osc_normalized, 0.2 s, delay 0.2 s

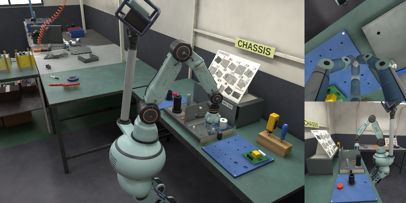R 339 -111 91, 0 0 -100, 87 50 0, 5, tips 0 -9 145, 9 6 146, -10 6 145. Base. Camera -564 -1111 961, 40 80 -45, 90 -45 0

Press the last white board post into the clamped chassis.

[-0.027, 0.140, -0.065, 0.000, 0.000, 0.000, 0.28, 0.000, 0.000, 0.000, 0.000, 0.000, 0.000, 0.000, 0.000, 0.000, 0.000, 0.000, 0.000]
